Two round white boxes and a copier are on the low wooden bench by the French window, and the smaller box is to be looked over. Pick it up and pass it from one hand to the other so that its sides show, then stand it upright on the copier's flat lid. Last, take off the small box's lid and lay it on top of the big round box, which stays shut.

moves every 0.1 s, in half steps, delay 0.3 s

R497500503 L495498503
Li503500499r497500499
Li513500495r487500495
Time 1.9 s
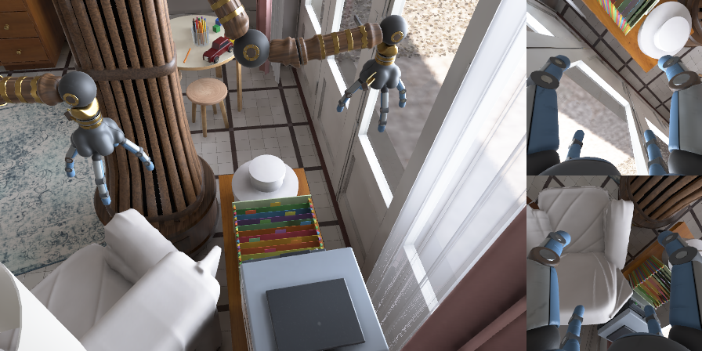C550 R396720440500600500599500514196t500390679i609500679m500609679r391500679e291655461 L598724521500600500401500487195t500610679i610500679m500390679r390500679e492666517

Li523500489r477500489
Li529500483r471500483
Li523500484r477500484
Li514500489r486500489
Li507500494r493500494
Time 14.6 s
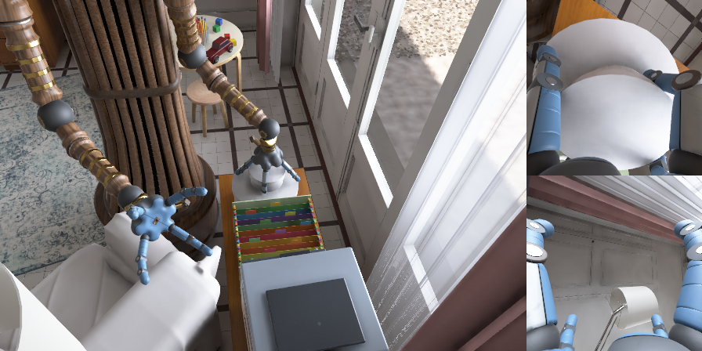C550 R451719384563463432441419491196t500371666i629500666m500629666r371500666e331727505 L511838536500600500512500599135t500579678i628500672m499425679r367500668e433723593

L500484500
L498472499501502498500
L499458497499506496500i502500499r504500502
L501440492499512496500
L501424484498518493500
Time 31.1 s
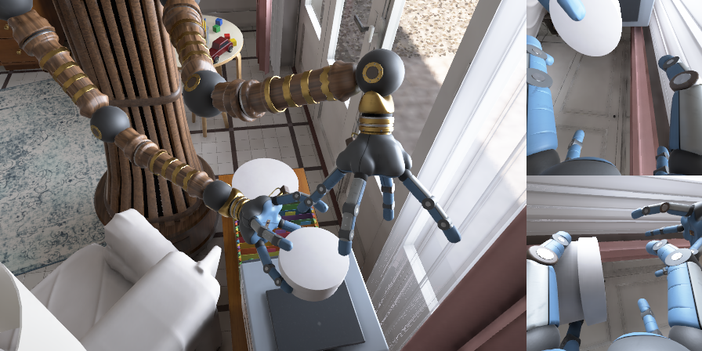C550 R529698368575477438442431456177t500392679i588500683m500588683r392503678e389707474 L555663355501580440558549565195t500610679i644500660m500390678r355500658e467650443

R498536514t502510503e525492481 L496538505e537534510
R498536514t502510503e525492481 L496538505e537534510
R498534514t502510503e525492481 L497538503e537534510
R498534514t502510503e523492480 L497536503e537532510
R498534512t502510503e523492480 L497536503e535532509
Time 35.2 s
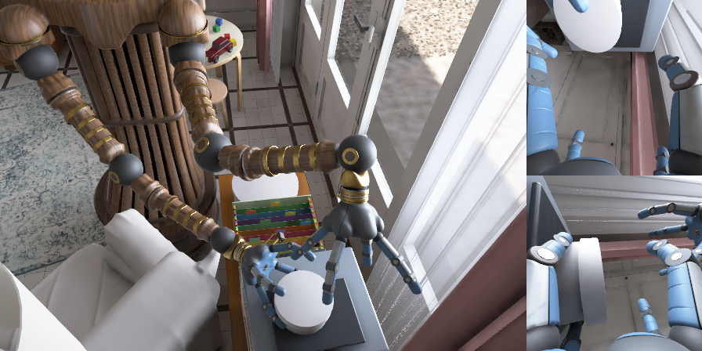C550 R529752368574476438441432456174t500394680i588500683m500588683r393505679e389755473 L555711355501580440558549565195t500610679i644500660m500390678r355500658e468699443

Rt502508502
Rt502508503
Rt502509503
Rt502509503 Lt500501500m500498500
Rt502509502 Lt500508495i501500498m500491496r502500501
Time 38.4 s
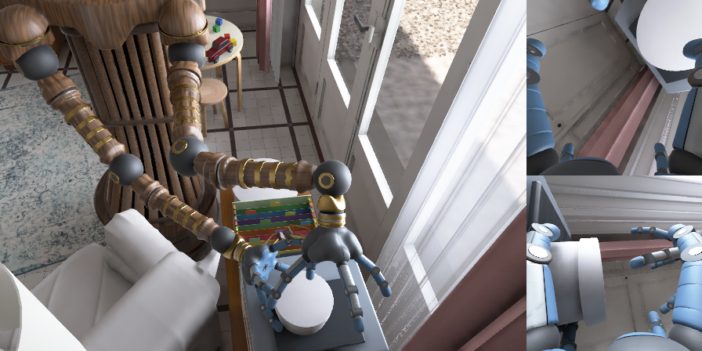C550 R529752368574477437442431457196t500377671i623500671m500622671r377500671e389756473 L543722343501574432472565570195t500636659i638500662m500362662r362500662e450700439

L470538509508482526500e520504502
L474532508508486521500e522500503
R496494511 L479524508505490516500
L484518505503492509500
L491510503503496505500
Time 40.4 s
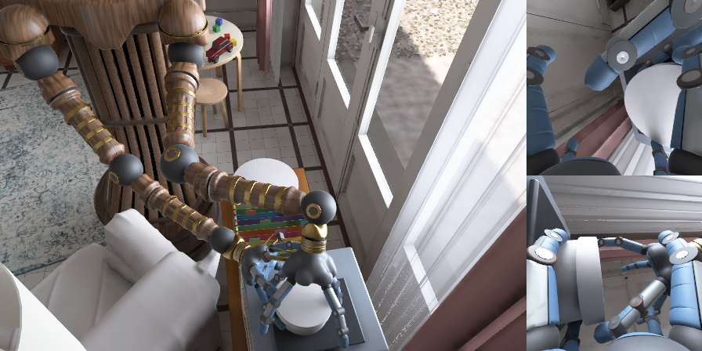C550 R529751367574477437442431456196t500387676i607500679m500608679r390501678e389755473 L531747345491579439438544565195t500624670i625500670m500375670r374500669e444708439

Rt500507503i499500499m500499499r509497502 L499502504t500498499i490500503m500510503r516502507
Rt500505502i505500498m500505498r504494501 L498502506t500492503i487500505m500514505r518501508
Rt500503501i507500498m500507498r504493501 L497500508i490500504r514502506
Ri506500498m500506498r504494501 Lt500494503i495500502m500505502r508505504
Rt500502501i505500499m500505499 L498500506t500497501i502500499m500498499r503507501
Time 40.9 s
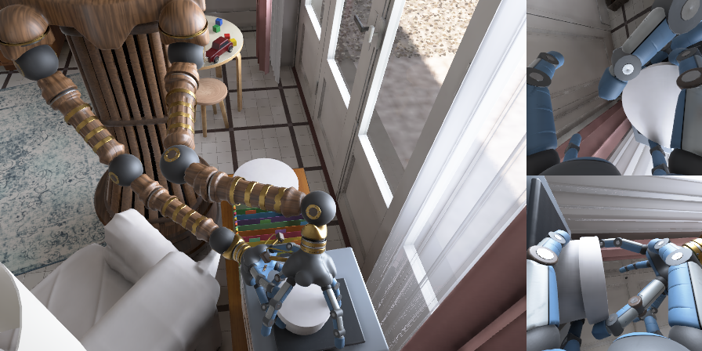C550 R528752367574477437442431457185t500390678i593500682m500595682r394504679e389756473 L531747345491579439439544566195t500623670i614500675m500386675r380497672e444708439

Rr505497502 L498500506t500499500i506500498m500494498r501507501
Rt500502501i503500499m500503499 L498498506t501500500i508500497m500492497r501507500
Li507500498m500493498r501505501
Rr504498501 Lt500501500i505500498m500494498r501504501
Ri501500500m500501500r503498501 Lt500498500i502500499m500498499r503504501
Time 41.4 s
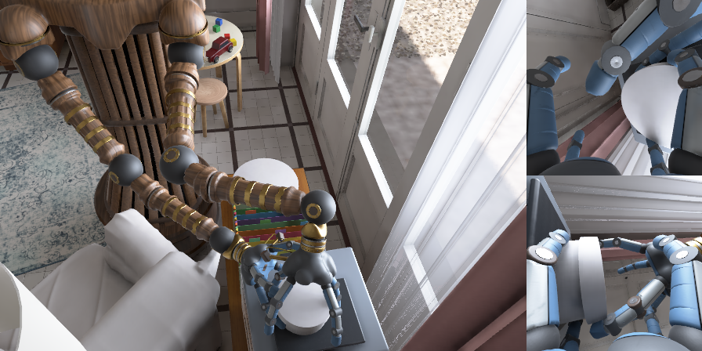C550 R529751367574477437442431456195t500388678i601500680m500603680r392502678e389756473 L532747346491579439439544565195t500621671i611500676m500390676r380496672e444708439

Lt500495502i495500502m500505502r508505504
Rt500505502i499500501m500499501r505497502 Lt500491504i489500504m500511504r513505505
Rt500508503i493500502m500493502r510497503
Rt500511504i487500503m500487503r517496505 Li493500502m500507502
Rt500512504i486500503m500486503r519496505 Lr510507504
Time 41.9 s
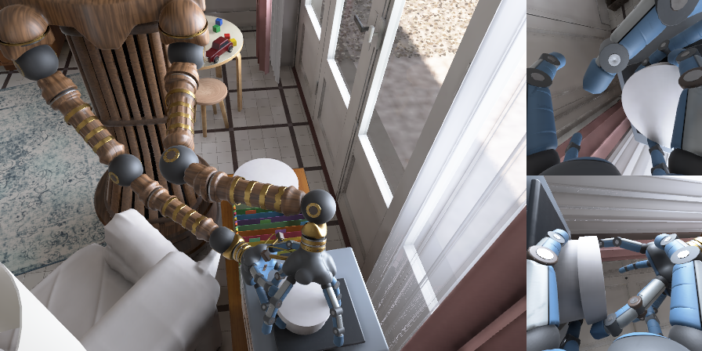C550 R529751367575477437442431456196t500388678i603500680m500604679r391502678e389756473 L532747346491579439439544565195t500621671i612500676m500388676r380497672e444708439

Lt501493503m500502501
Rr517493504
hold
hold
Lt501494502r509509504
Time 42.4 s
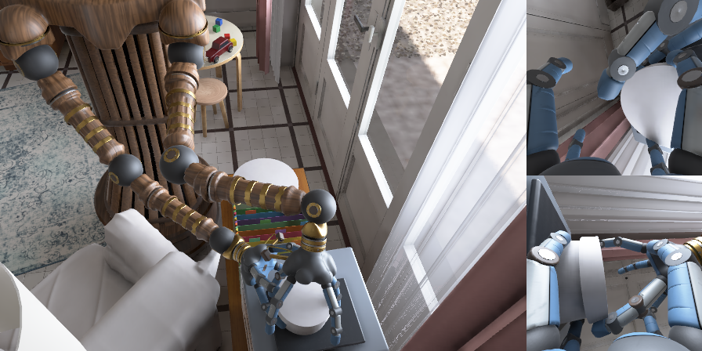C550 R529752367575477437442431456179t500391679i588500683m500589683r394504679e389756473 L532747346491579439439544566195t500620672i605500678m500395679r382496673e444708439

Rr517491504
hold
Lt501493503
L497496503
R496498511 L497492503
R496500511t500509503r517490504 L497486503
R496504511 L497478503e534488501
L497472503e532480500
R496502511 L497466501e535484501
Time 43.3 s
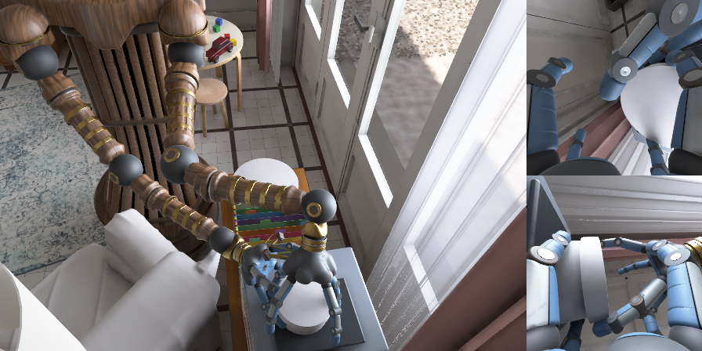C550 R528751367575477437442431456179t500391679i588500683m500589683r395505679e389756473 L531746346491579439439544566195t500619672i605500678m500396679r381496673e444707439

Rr517488504 L499466502
L499468504
L499474504
Rt500504501r508496502 L497484503
Rt500501500r500501500 L497492503
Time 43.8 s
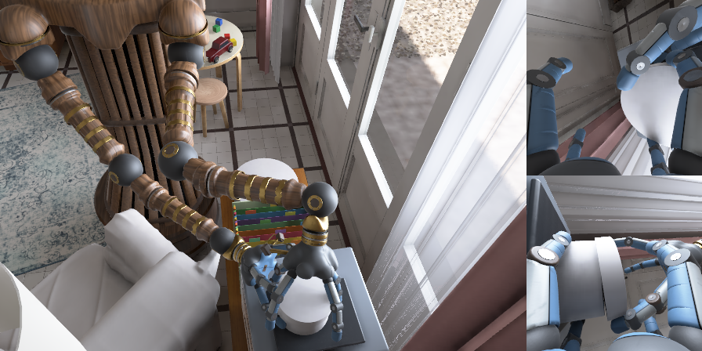C550 R529752367574477437442431456179t500391679i588500683m500589683r395505679e389755473 L532739346491578438438544565195t500620672i605500678m500396679r380498672e444702439

Rt500499500i501500500m500501500r499500500 L497498501
Rt500499500i502500500m500502500r498499500
Rt500498500i503500500m500503500
Rt500498500i504500500m500504500r499499500
Rt500493497i517500497m500515497r493497497
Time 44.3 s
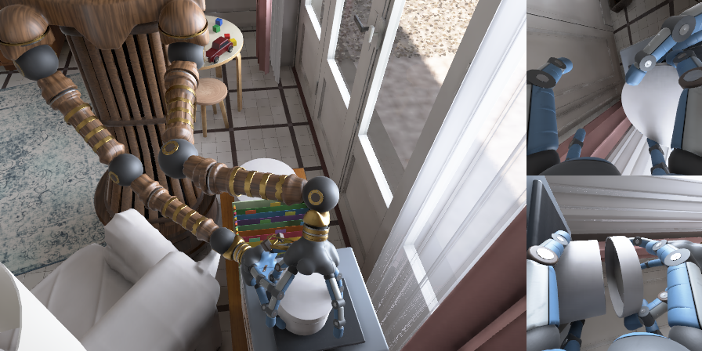C550 R529752367574477437442431456181t500390679i588500683m500590683r392506678e389755473 L532736346491579439438544565195t500620672i605500678m500396679r380498672e445701439

Rt500488492i525500492m500524492r485495491
R496498511t500489493i524500491m500523491r485495491 Lt501492503r509507504
R497500509t500495497i516500493m500516493r493497496
R495504509i508500496m500508496r500499501
Rt500502501i504500498m500504498
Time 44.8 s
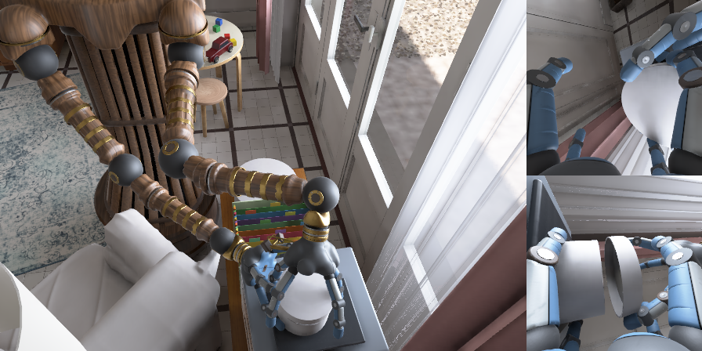C550 R529752367574477437442431456196t500380674i607500679m500608679r382502674e389755473 L531736346491579439438544565195t500620672i605500678m500396679r380498672e445701439

Rt500503500r502499501
hold
Rt500502499i501500499
Rt500499499i502500499m500501499r499499499
Rt500492494i507500495m500507495r492499494 L506498502500498500500
R496498511t500487491i509500493m500509493r487499491 L515496501498498499500
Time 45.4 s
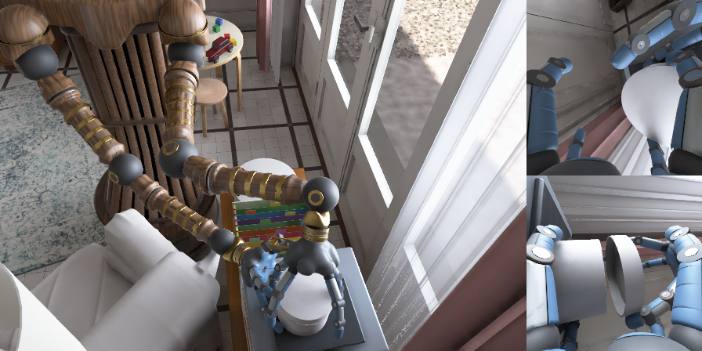C550 R528753367574477437442431456196t500381673i620500673m500620673r381500673e389755472 L531736346491579439438544565195t500619672i605500678m500396679r379498672e445701439

R496496511t500487490m500508494r486499490 L530496497496496501500
R496498511t500490492r487499491 L547496497493492502500
R496498511t500493494r489499492 L562494497491490501500
R494498513 L570494498490492499500e586492514
R492496516t500494496r494499496 L571494507490492499500
R489496520t500501502i495500503m500495503r503500502 L567494520492492499500
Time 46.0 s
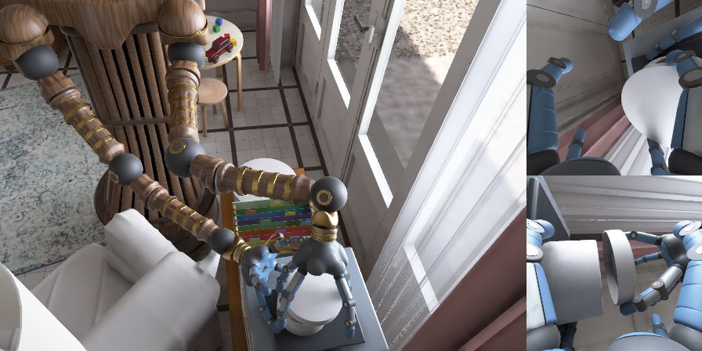C550 R529751367574476437442431457196t500371664i628500666m500628666r371501666e389754472 L540735345493576436435545561195t500619672i605500678m500396679r379498672e453700440

R484494524t500506504i490500505m500490505r510500505 L554498541496494499500
R478494529t500510507i487500507m500487507r514500508 L539502561498494499500
R478492529t500508505r512500506 L522506581498492499500
R481494525t500497500i509500496m500509496r493500497 L507508593498492499500e497528501
R487494519t500495498i512500494m500512494 L500512603500492500500e489526501
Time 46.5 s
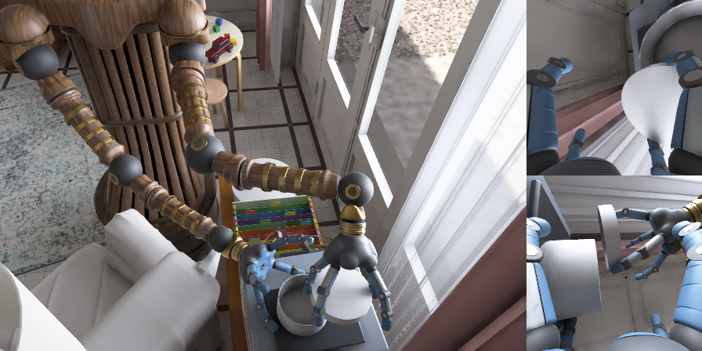C550 R526751369574477437442431456196t500372665i623500669m500623669r375500668e386762477 L559734350497572431431549553195t500619672i605500678m500396679r379498672e463700441

R492496512 L496514608500490500500e489530501
R495496509r496500497 L496518608500488500500e493534502
L494520608500488500500e497536503
L494522608500490500500e503536505
L496526608500490500500e506536506
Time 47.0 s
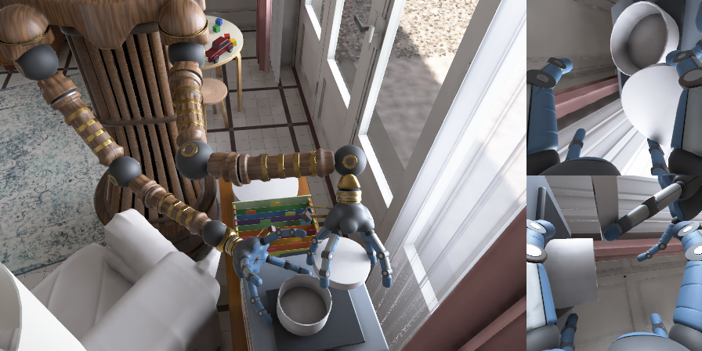C550 R522750372575477437442431456196t500371666i628500667m500628667r372500667e384767480 L561737377504570429427551546195t500619672i605500678m500396679r379498672e453706440

L498532607497488501500e508536507
L497532604497488501500e510536508
L495534606500488500500e514534509
R498494506 L491534604500488500500
R497490508 L483536602500490500500
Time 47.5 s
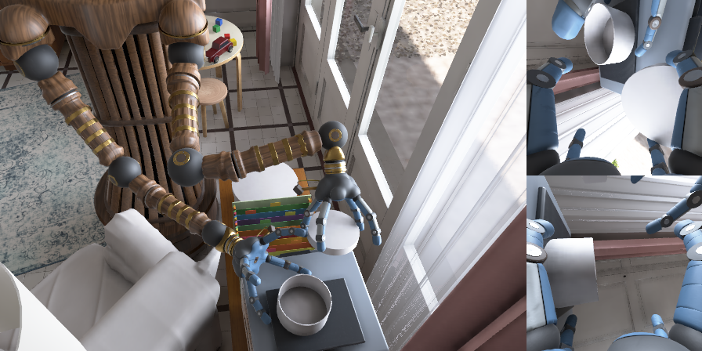C550 R522750372574477437442431456196t500371666i629500666m500629666r371500666e384767480 L561744406513568428422552535195t500619672i605500678m500396679r379498672e448714441

R497486508 L474540597499492502500e509540511
R497480509 L465544594501494503500e501536509
R495474509 L455544591504494501500e495510503
R494474511 L450546587504494501500e494468492
R495472509 L448546586504496501500e504440487
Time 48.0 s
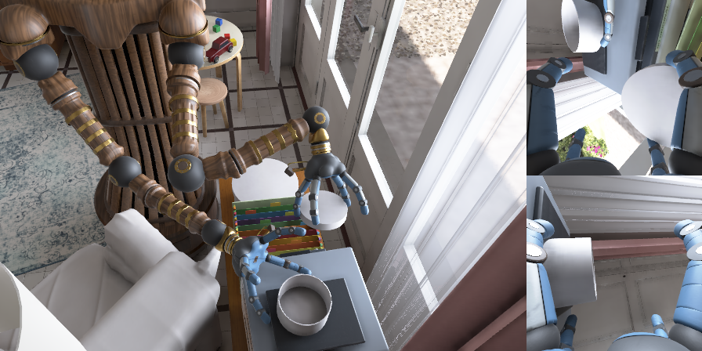C550 R522748372575477437442431456196t500371666i629500666m500629666r371500666e384767481 L556754434520567428419553526195t500619672i605500678m500396679r379498672e447723443

R497474509 L448548588505496504500e519430487
R497472509 L450548589507496504500e532432492
R495474509 L448548586505496504500e545438498
R494472511 L448548588505494504500e554440501
R494472511 L448548588505494504500e568440505
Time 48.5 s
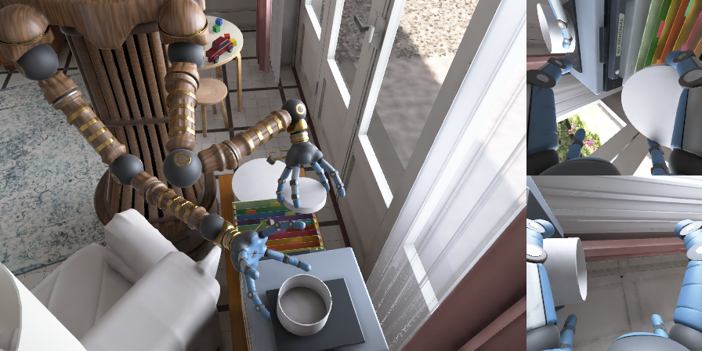C550 R521741373575477437442431456196t500371666i629500666m500629666r371500666e386768484 L543767458524568431418552523195t500619672i605500678m500396679r379498672e448707440

R493472508 L450550587507496504500e584450515
R492470510 L457552587507496504500e578492517
R487468513 L463556587507494504500e563542519
R486466518 L471560589509492505500e554570522
R481462519 L479562588508492507500e551576523
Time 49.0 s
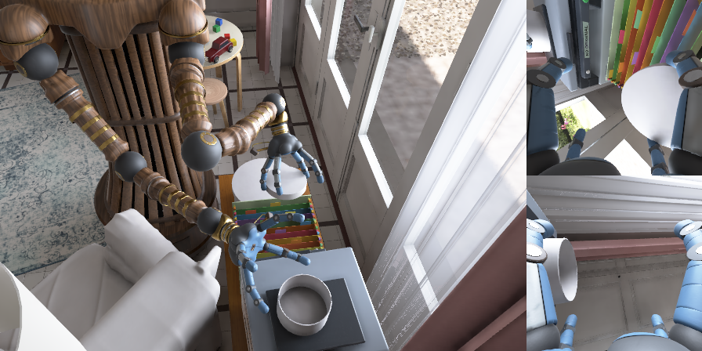C550 R520734374575477437442431456196t500371666i629500666m500629666r371500666e388768488 L530780481527571434416551520195t500619672i605500678m500396679r379498672e467695443

R479464520 L483564585508492507500e546574526
R479464520500502500500 L484566579509492505500e537568527
R484472516 L481570565508492503500e523562525
R487480513 L477572551505494504500e516556522
R490490505 L476570534e505548516
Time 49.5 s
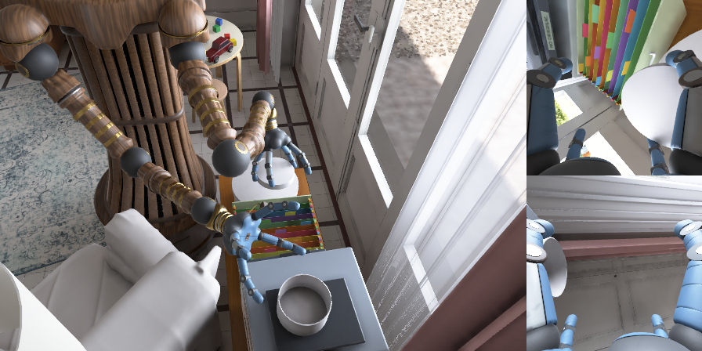C550 R515725378575478437442431456196t500371666i629500666m500629666r371500666e391770496 L524797505528576442413546517195t500619672i605500678m500396679r379498672e483716451

R496494505 L479566520e498538512
L484556511e492524504
L489546507502500501500e491514501
L494532504e492504497
L497520503
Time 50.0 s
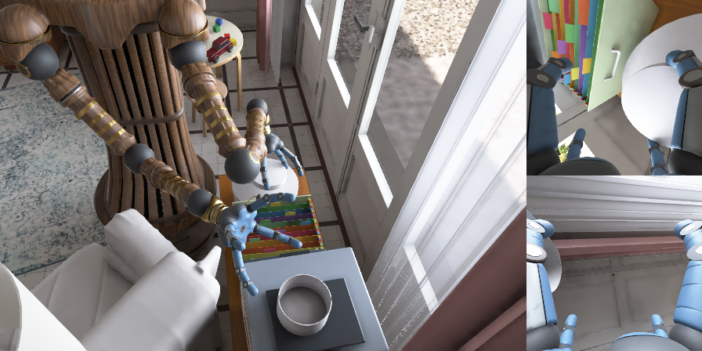C550 R513721380574478437442431456196t500371666i629500666m500629666r371500666e392770499 L519816515529578445411544516195t500619672i605500678m500396679r379498672e487731457

hold
L497502501
hold
hold
hold
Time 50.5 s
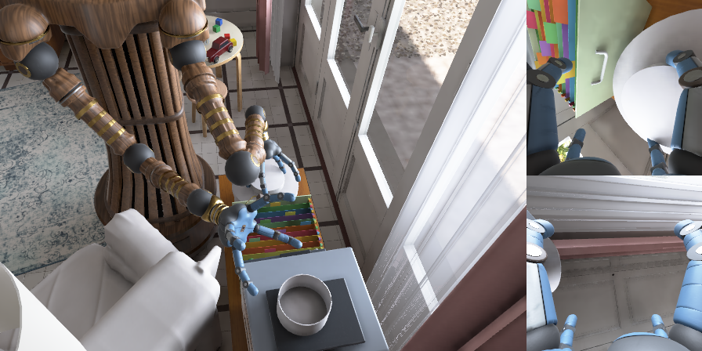C550 R513722380574477437442431457196t500371666i629500666m500629666r371500666e392770499 L518822515529578445411544516195t500619672i605500678m500396679r379498672e487733458

hold
hold
L500500500
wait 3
L497504503
L497508503
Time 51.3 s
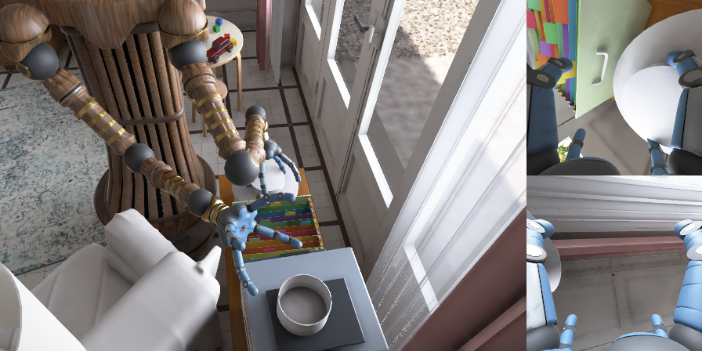C550 R513722380574477437442431457196t500371666i629500666m500629666r371500666e392770499 L518822515529579445411543516195t500619672i605500678m500396679r379498672e487732458

L497510501
L497510501
L497512501
L497512501
L499510502
L499510504
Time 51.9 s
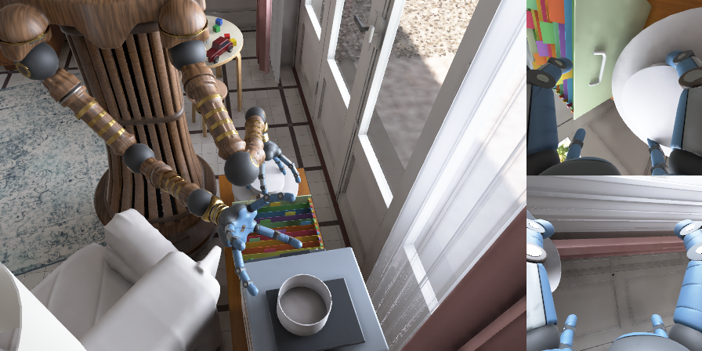C550 R513722380574477437442431457196t500371666i629500666m500629666r371500666e392770499 L518825515529579445411544516195t500619672i605500678m500396679r379498672e486734458

L497512503
L497514501
R497500503 L499498502500500500500
L499494502
R497498503
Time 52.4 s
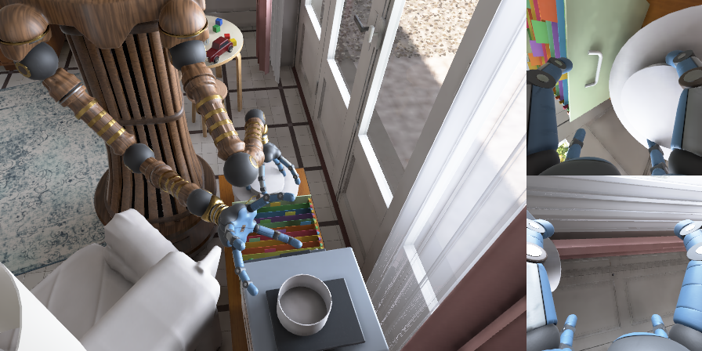C550 R513721380574477437442431457196t500371666i629500666m500629666r371500666e392770499 L518827515529579446412544516195t500619672i605500678m500396679r380497672e485735458

hold
hold
hold
Lt500494503r508504504
Lt500498501r503502501
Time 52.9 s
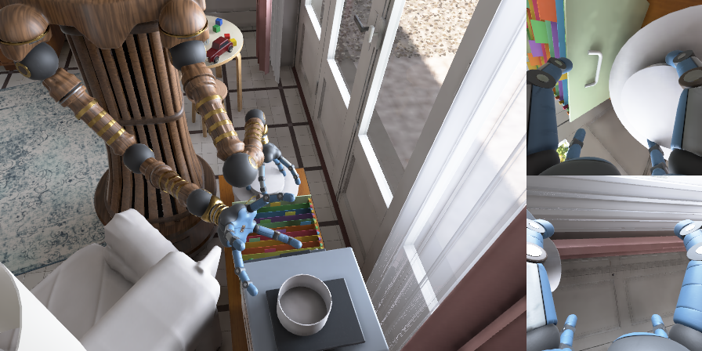C550 R513722380574477437442431457196t500371666i629500666m500629666r371500666e392770499 L518827515529579446411544516195t500619672i605500678m500396679r380497672e485735458

Lt500501500r499500500
Lt500501499i502500500m500498500r499501499
Lt500502498i503500500m500497500r499501499
Lt500502498i503500500m500497500r499501498
Lt500504497i506500499m500494499r496502496
Lt500508494i515500492m500484491r488503492
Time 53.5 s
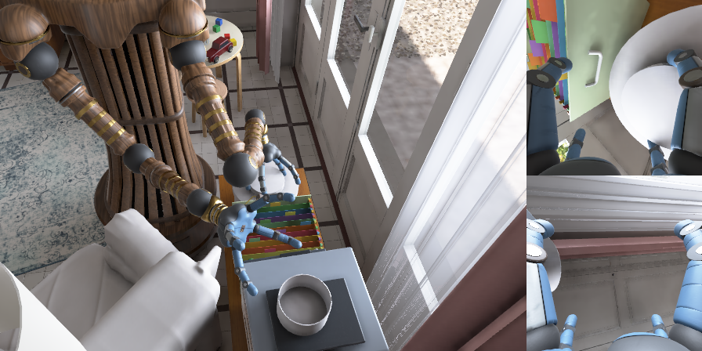C550 R513722380574477437442431457196t500371666i629500666m500629666r371500666e392770499 L518827515529579446411544516195t500622671i607500678m500394679r377496671e485735458

Lt500513490i521500487m500479487r483503490
Lt500512490i522500486m500477486r488502494
Lt500505496i515500491
Lt500499500m500492495r499500499
Lt500498502r501500500
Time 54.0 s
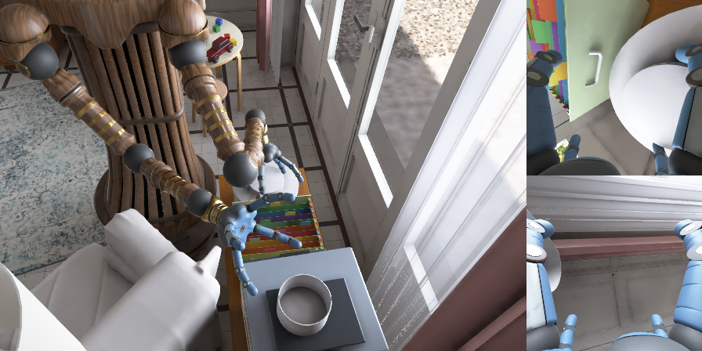C550 R513722380574477437442431457196t500371666i629500666m500629666r371500666e392770499 L518827515529579446411544516195t500635660i627500667m500373668r363500662e485735458

L497496501
L497490501r501500501
L499478502r502500501
L503464503
L509452503e505470491
